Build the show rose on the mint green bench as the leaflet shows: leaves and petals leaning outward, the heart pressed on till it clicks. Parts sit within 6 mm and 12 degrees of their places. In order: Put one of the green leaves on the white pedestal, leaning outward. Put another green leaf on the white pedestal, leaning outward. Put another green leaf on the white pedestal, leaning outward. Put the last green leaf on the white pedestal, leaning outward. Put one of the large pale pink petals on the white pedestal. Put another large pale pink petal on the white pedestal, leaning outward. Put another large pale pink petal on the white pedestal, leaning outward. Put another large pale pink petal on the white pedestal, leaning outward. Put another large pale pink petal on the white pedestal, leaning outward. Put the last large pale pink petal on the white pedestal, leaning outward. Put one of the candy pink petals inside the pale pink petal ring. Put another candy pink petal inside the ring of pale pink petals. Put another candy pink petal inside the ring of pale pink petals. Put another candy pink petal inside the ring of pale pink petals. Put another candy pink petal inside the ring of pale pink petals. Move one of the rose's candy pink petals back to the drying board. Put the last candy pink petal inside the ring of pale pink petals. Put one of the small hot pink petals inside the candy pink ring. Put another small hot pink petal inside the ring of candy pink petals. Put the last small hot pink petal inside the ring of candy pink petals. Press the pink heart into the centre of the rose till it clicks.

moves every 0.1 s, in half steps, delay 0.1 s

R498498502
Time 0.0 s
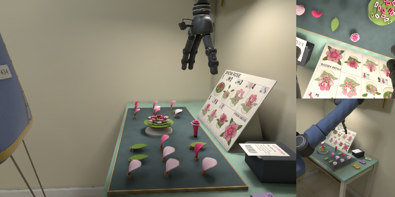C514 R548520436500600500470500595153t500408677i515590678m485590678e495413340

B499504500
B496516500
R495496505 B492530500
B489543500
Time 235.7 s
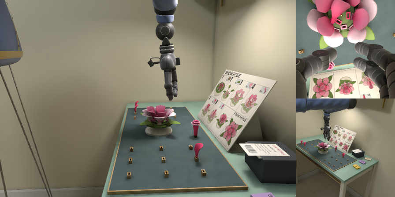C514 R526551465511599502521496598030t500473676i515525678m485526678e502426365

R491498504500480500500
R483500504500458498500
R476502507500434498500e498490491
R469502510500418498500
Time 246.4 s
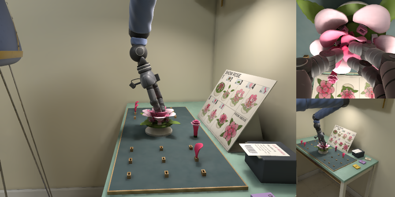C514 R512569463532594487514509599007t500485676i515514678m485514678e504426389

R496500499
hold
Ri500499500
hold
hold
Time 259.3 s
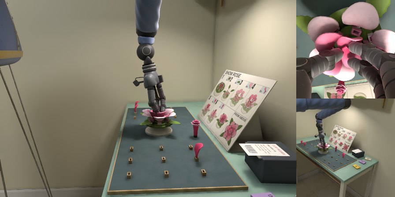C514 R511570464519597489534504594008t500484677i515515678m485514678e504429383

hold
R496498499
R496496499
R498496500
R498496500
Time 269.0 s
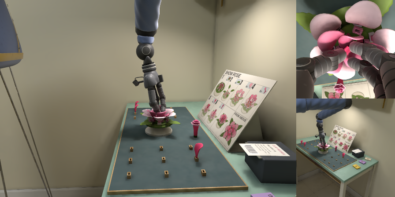C514 R512570463521598492530502595003t500490676i515516679m485514678e503428380

R498494502
R495492503t500500499
R493488503
R493484503
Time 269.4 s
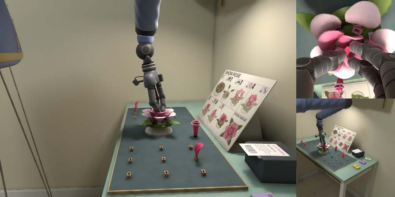C514 R511569463521598492530502595003t500490675i515516679m485514678e503428380

R493482503
R491482502
R491480502t500502500
R491478502
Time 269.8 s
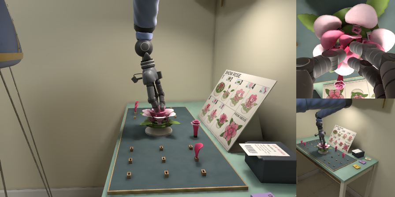C514 R510565463521597492530502595003t500490675i515515679m485514678e503426380

R491476502t500501500
R492470500502500500500t500499501
R494476499
hold
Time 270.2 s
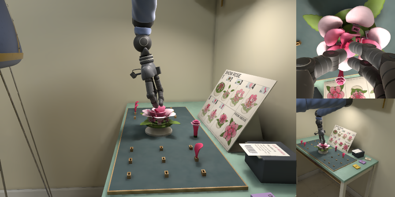C514 R509560463521598493530501595002t500491675i515515679m485514678e503423378

hold
R498496502500496500500t500495501i500498500m500499500
R498494502500490500500
R498494500500480500500
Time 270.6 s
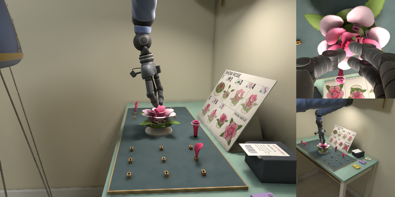C514 R509560463521598493528501596004t500488676i515514679m485514678e503422377

R496494499500472498500i500499499m500499500
R496492499501466496500
R496494499501462496500
R496496499503462497500e495494464
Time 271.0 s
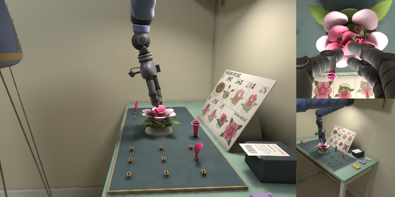C514 R509559463523597498506500600005t500485677i515513678m485513678e502421373

R496496499505462497500
R496494499505462495500
R497496497505462495500
R496496499505462495500
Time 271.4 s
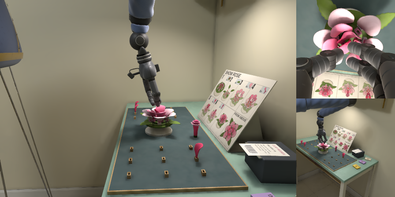C514 R509558463525596508478498597005t500485677i515513678m485513678e501420366

R496496499507462495500e489504447
R496498499507462495500
R498498498507462497500
R498498498507464497500
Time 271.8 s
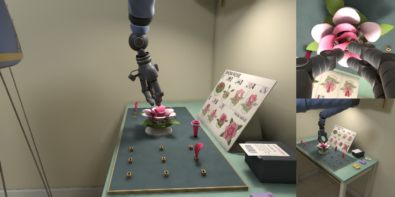C514 R508558463525595519451495587005t500485677i515513678m485513678e499420355

R498498498509464498500
R497498497509462498500e483510443
R497498497509462498500
R498496500511462498500
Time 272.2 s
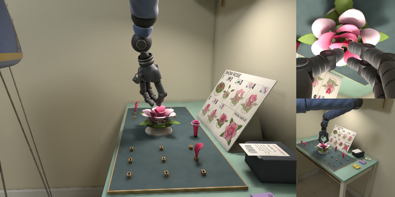C514 R508558462519593530429492570005t500485677i515513678m485513678e496422344

R498498498510462500500
R498498498510462500500
R498500500508462500500
R498500500508462500500e486528462
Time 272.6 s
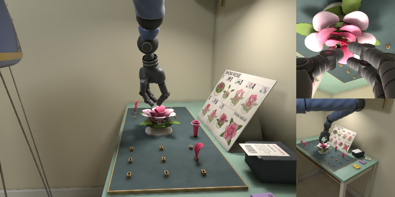C514 R508558462510591541412489546005t500485677i515513678m485513678e493424335

R498498500510464502500e485536464
R498498498510464502500
R500498500508462502500
R500500502507462504500
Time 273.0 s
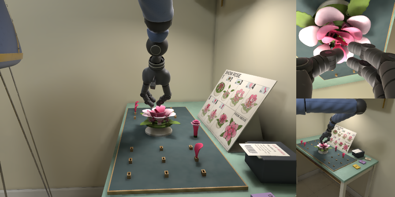C514 R508559461497588547403486519005t500485677i515513678m485513678e491429329

R500500502507464504500
R498500502507464504500
R500500500507462504500e511494525
R500502500507462506500
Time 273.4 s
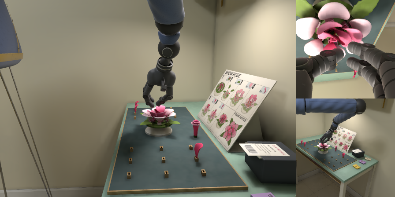C514 R508559462481585549402483491005t500485677i515513678m485513678e491429331

R500502502507464506500
R499504506505466505500
R499504504503470503500
R499504506502482502500
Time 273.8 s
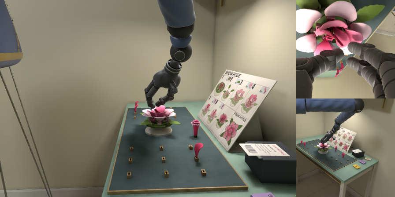C514 R508560462465582546408481465005t500485677i515513678m485513678e495427338

R497504503
hold
hold
hold
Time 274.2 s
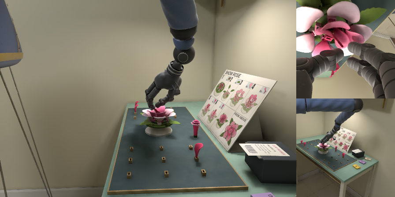C514 R508561462462581545410480460005t500485677i515513678m485513678e496427342

R497498503
R499502504
R499506506500498500500
R498510508
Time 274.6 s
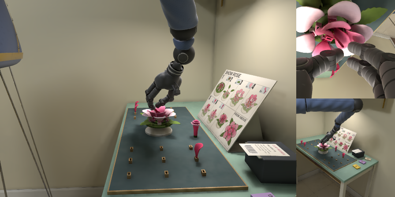C514 R508562463462581545410480460005t500485677i515513678m485513678e496428343

R498510508498498500500
R501510506
R501506506
R497502505500498500500
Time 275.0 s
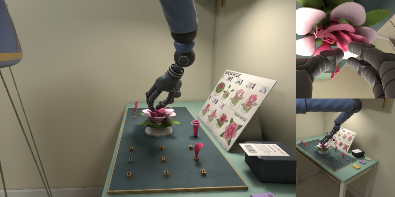C514 R509565464462581543411480459005t500485677i515513678m485513678e497429345

R497498503
R498498502500500500500
hold
hold
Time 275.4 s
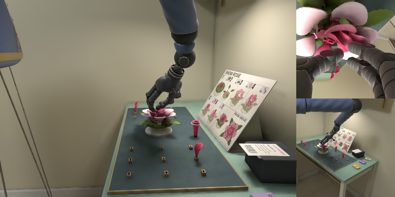C514 R509565464461581543411480458005t500485677i515513678m485513678e497430346

R498498502
R498500502
R497502503
R497504503
R497504503
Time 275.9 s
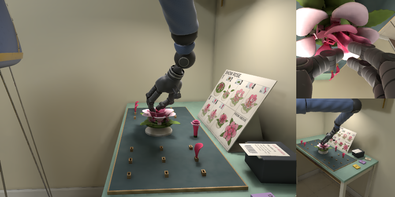C514 R509566465461581543411480458005t500485677i515513678m485513678e497430347

hold
R498500502
hold
hold
hold
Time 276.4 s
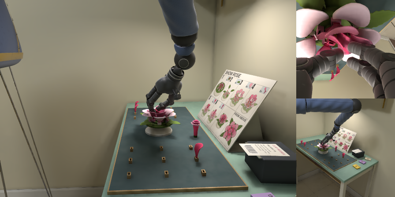C514 R509567465461581543411480458005t500485677i515513678m485513678e498431347

Rt500507497i500495498
hold
Rt500507498i500495498
Rt500505498i500495498
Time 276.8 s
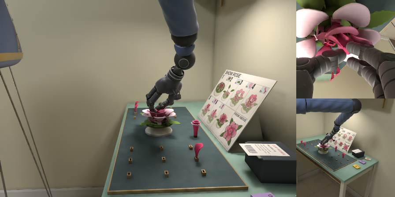C514 R509567465461581543411480458000t500490675i515510676m485513678e498431347

Rt500505499
Rt500505498
Rt500505498i500495498
Rt500506497
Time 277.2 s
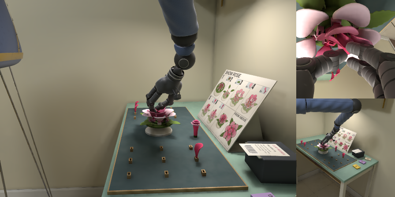C514 R509567465461581543411480458000t500492675i515509676m485513678e498431347

hold
hold
R496496501
R498494502
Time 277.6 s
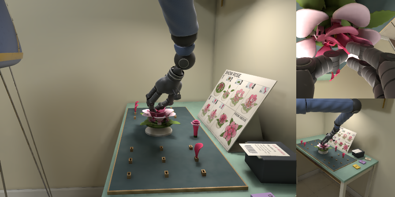C514 R509567465461581543411480458000t500493674i515509676m485513678e498431347

R498490502
R497486503e501492504
R497486503
R497484503
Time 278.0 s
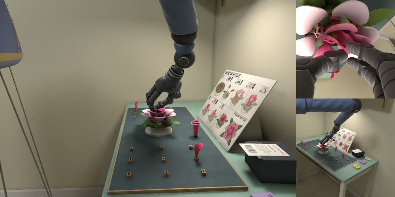C514 R508565465461581543411480458000t500493674i515509676m485513678e498430347

R500484502
R498486502
R498490502
hold
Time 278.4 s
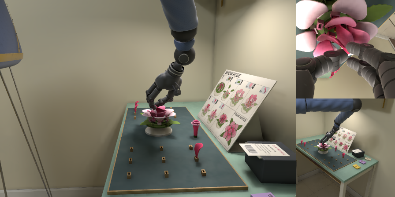C514 R509562465461581543411480458000t500493674i515509676m485513678e497428347

R498496502
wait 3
R498494502
R498490502
R497484503
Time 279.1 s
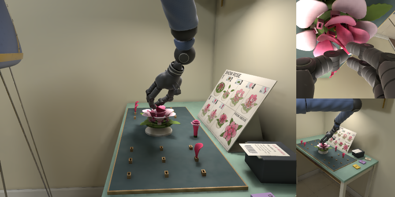C514 R509562465461581543411480458000t500493674i515509676m485513678e497427346

R497478503
R499470504498500498500
R497464505495500497500
R494456511489498496500
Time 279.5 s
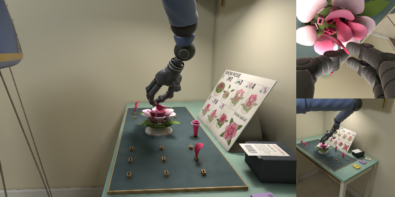C514 R509558465462582543411480459000t500493674i515509676m485513678e497425346

R488450518483494492500e508444547
R481458531478490489500
R472478543474486488500
R469494549474484486500e517474612
